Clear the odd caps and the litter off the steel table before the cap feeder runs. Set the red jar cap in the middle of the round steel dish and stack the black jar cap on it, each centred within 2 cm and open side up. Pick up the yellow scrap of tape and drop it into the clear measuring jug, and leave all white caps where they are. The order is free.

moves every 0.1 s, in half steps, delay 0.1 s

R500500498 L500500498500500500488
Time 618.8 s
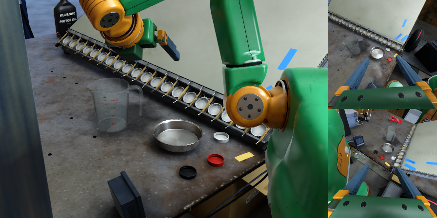C529 R603578428428560534534488593080e675584401 L496567430532561572595482474080e523520404

L502504500500502500500
L506510504498504502500
L514522509494508504500
R502500498 L521536517492514506500
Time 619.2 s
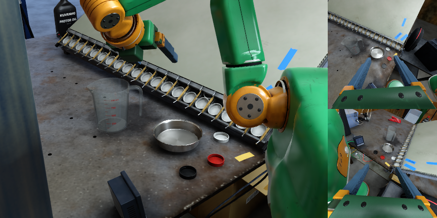C529 R603578428428560534534488593080e675584401 L497569431533562571594482472068e523520405

L531552527490518506500
L537566537488520508500
L544574540488520508500
L546576540490518506500
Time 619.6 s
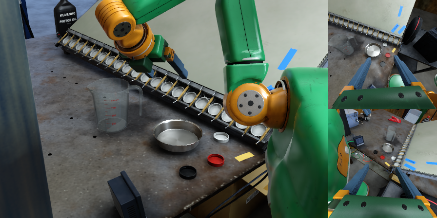C529 R603578428428560534534488593080e675584401 L504582438539569561590484460068e526523412

L546578540492514506500
L544578540496510506500
L544578538498508506500
L543576536498506504500
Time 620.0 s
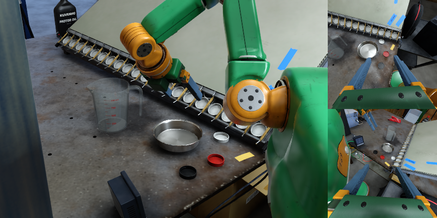C529 R603578428428560534534488593080e676584401 L515599448542574553586486452068e531528423

L543578534498504504500
L543580534500504506500
L543582532502506508500
L543584530502510508500
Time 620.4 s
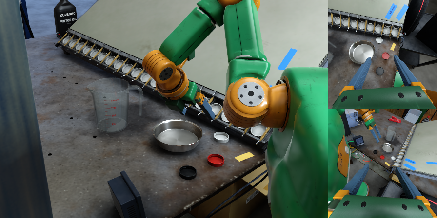C529 R603578428428560534534488593080e676584401 L524617455542576550585488448068e535536431

L539582526502512510500e528566539
L537584523504514512500e548584538
L535578515502516512500e547582526
L528564509502516512500e537560515
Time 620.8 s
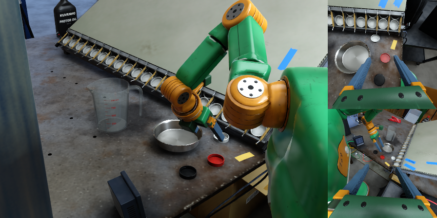C529 R603579428428560534534488593080e676584401 L533636461541578547579495439068e541551440

L518546505502514510500
L510528502502510506500
L504514500
L500506500500502502500
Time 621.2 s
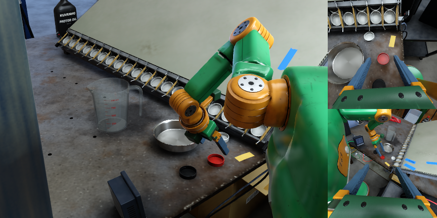C529 R603578428428560534534488593080e675584401 L537645462541580544574499432068e546560442

L500502500
hold
hold
hold
hold
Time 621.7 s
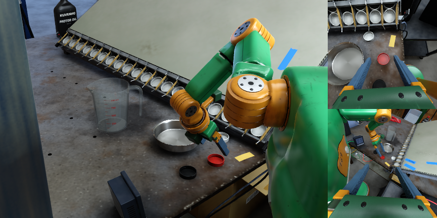C529 R603578428428560534534488593080e675584401 L538646462541580544573500432068e547561442

hold
L498500496
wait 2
L500502498
L502508498
L504518500e508520502
